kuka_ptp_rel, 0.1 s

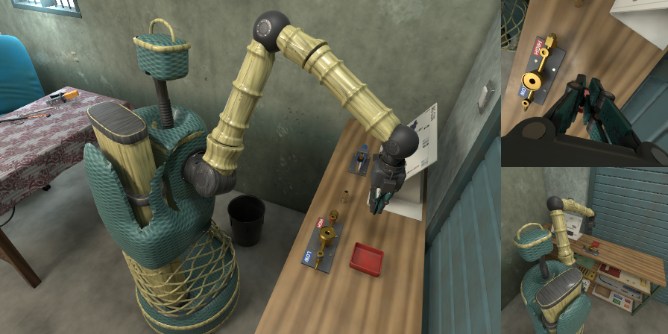R joints 156 2 -81 112 28 -65 -123, 292 -722 170, 2 1 -100, 51 -86 0, 9. Torso joints 416. Base. Camera -457 -903 856, 56 53 -63, 69 -72 0

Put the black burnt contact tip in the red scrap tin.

PTP_REL {A1 0.10, A2 1.78, A3 -1.29, A4 -0.70, A5 -0.41, A6 0.17, A7 1.04}
GRIP(0.5)
